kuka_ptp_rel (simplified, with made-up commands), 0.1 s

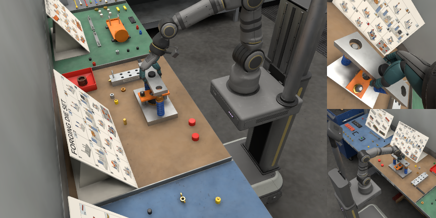R joints -3 0 -11 111 7 39 -13, 478 -31 143, -12 -1 -99, 99 1 -12, 38, tips 13 7 105, 20 61 105, 5 55 105. Torso joints 521. Base. Camera 692 847 825, -20 -70 -69, -94 33 -5

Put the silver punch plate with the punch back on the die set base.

PTP_REL {A1 0.07, A2 0.27, A3 -0.03, A4 0.47, A5 0.27, A6 -0.72, A7 -0.33}
GRIP(22.7)
